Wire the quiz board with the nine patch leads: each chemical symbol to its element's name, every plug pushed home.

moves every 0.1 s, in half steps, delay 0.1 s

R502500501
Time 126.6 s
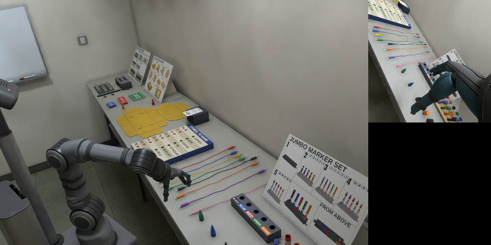C526 R468669472500600500570500571081t513490603i518589604m503590605e380626482

R502496501
R502486501e500486500
R502470501e500470500
R502452501e500454500
R502438501e500446500
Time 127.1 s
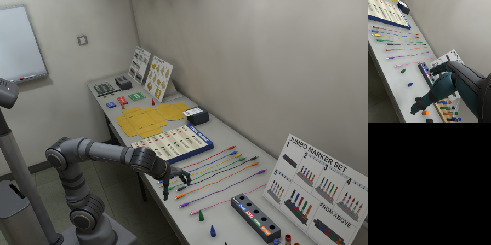C526 R468667472500600500570500571081t513490603i518589604m503590605e380624482

R502434501e500444500
R502438501e500444500
R502442501e500444500
R502444501e500444500
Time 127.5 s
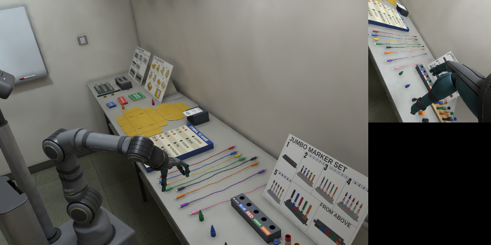C526 R468657472500600500570500571081t513490603i518589604m503590605e380616482

R500444500e500444500
R500442500e500444500
R501444503e500444500
R501444503e500444500
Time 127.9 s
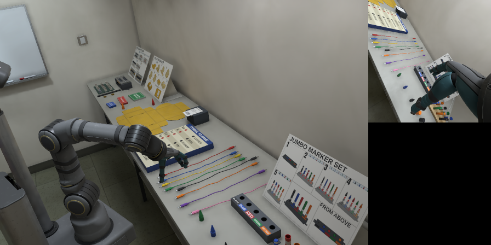C526 R468648472500600500570500571081t513490603i518589604m503590605e380607482

R501444503e500444500
R502448501e500444500
R502456501e500444500
R502472501e500458500
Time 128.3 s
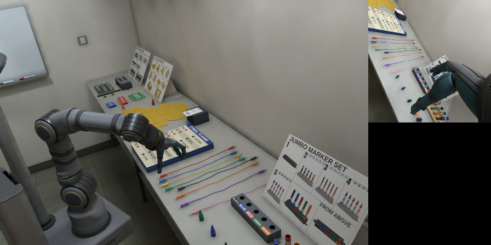C526 R468639472500600500570500571081t513490603i518589604m503590605e380598482

hold
hold
hold
hold
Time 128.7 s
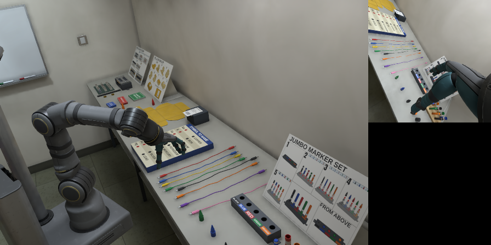C526 R468636472500600500570500571081t513490603i518589604m503590605e380593482

hold
Ri499500500m500492500
Ri497500500m500471494
Ri496500500m501453476
Ri496500500m502457464
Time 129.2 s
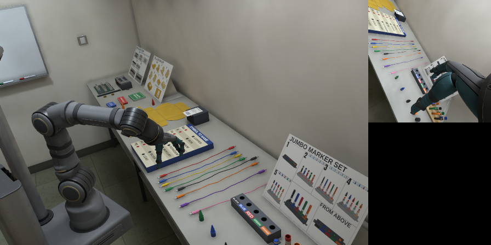C526 R468636472500600500570500571078t513490603i516589604m503571603e380593482

Rm502476467
hold
Rm500498492
Rm500499495
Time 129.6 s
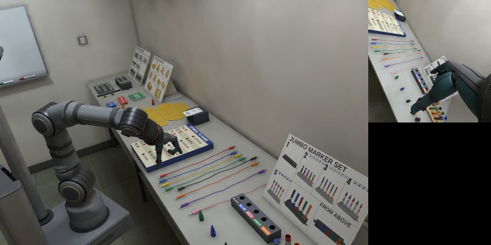C526 R468636472500600500570500571060t513490603i513588604m505537567e380593482

B501501499
B507504494
B517509485
B529514476
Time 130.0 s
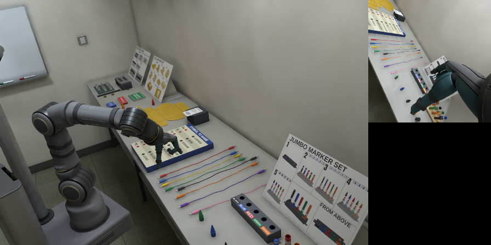C526 R468636472500600500571500570060t513489603i513588604m505536563e381593483

B539519468
B546523462
B552526456
B557527453
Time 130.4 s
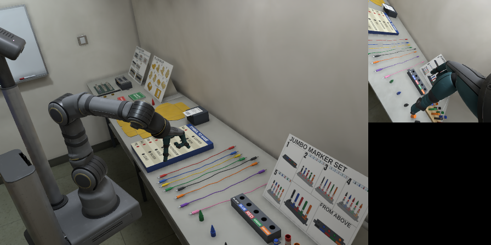C526 R475636481500600500578500563060t513489603i513588604m505536563e387593498

B559528451
B558527452
B555526454
B550524458
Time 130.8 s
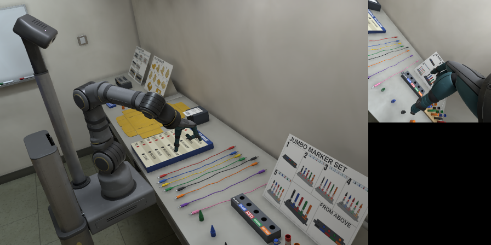C526 R485636492500600500586500551060t513489603i513588604m505536563e400593521

B542521464
B533517472
B523512481
B512506490
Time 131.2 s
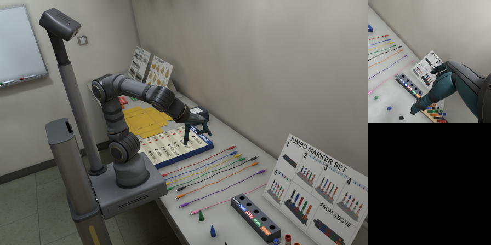C526 R493636499500600500591500542060t513489603i513588604m505536563e412593537

hold
hold
hold
hold
